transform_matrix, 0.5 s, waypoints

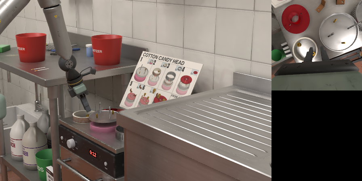R 502 -58 71, 33 -10 -94, -30 -95 0, 26. Base. Camera -477 -1713 661, 58 77 -26, 80 -60 -1
matrix: 0.895 -0.297 0.332 0.502 -0.278 -0.955 -0.104 -0.058 0.348 0.000 -0.938 0.071; gripper: 0.026
base: 0.000 0.000 0.000

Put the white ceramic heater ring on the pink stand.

matrix: 0.895 -0.297 0.334 0.500 -0.277 -0.955 -0.108 -0.057 0.351 0.004 -0.936 0.029
